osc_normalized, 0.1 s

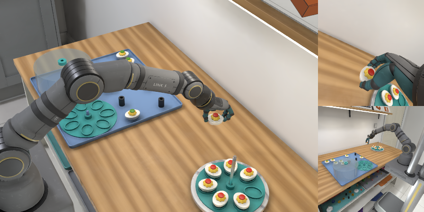R 678 -35 120, 7 20 -98, 94 -35 0, 44, tips 12 9 105, 20 66 106, 6 66 106. Base. Camera 11 -833 1021, 38 67 -64, 87 -50 0

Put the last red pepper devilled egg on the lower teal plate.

[0.003, -0.144, -0.007, 0.003, 0.001, -0.052, 0.00, 0.000, 0.000, 0.000, 0.000, 0.000, 0.000, 0.000, 0.000, 0.000, 0.000, 0.000, 0.000]
